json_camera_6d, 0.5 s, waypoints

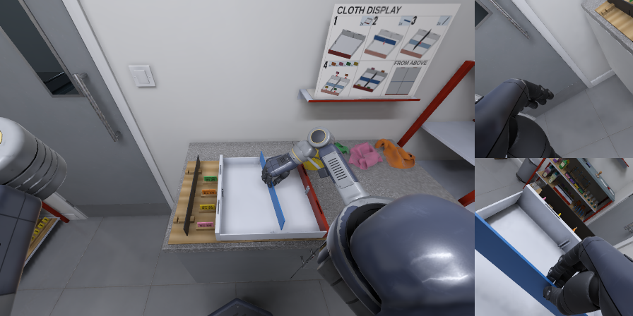R 131 99 662, -11 68 73, -98 6 -20, 0, tips 14 40 124, 20 53 125, 4 52 125, -12 52 122, -27 49 109. L -487 246 294, 1 72 70, 11 69 -71, 96, tips 15 12 123, 21 -106 124, 4 -106 125, -13 -107 122, -28 -104 102. Base. Head -26 44. Camera 646, 0 -71 -70
{"right": {"position": [0.131, 0.099, 0.662], "rotation": [0.177, 0.732, -0.658, -0.979, 0.058, -0.198], "gripper": 0.000, "thumb": [0.014, 0.040, 0.124], "index": [0.020, 0.053, 0.125], "middle": [0.004, 0.052, 0.125], "ring": [-0.012, 0.052, 0.122], "little": [-0.027, 0.049, 0.109]}, "left": {"position": [-0.487, 0.246, 0.294], "rotation": [0.993, -0.084, 0.078, 0.114, 0.692, -0.712], "gripper": 0.096, "thumb": [0.015, 0.012, 0.123], "index": [0.021, -0.106, 0.124], "middle": [0.004, -0.106, 0.125], "ring": [-0.013, -0.107, 0.122], "little": [-0.028, -0.104, 0.102]}, "base": [0.000, 0.000, 0.000], "head": [-0.459, 0.772]}

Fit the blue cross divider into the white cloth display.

{"right": {"position": [0.118, 0.103, 0.663], "rotation": [0.111, 0.755, -0.647, -0.989, 0.017, -0.150], "gripper": 0.000, "thumb": [0.020, 0.071, 0.108], "index": [0.020, 0.029, 0.112], "middle": [0.005, 0.043, 0.119], "ring": [-0.012, 0.049, 0.120], "little": [-0.027, 0.049, 0.109]}, "left": {"position": [-0.487, 0.246, 0.294], "rotation": [0.993, -0.084, 0.078, 0.114, 0.693, -0.712], "gripper": 0.096, "thumb": [0.015, 0.012, 0.123], "index": [0.021, -0.106, 0.124], "middle": [0.004, -0.106, 0.125], "ring": [-0.013, -0.107, 0.122], "little": [-0.028, -0.104, 0.102]}, "base": [0.000, 0.000, 0.000], "head": [-0.459, 0.772]}
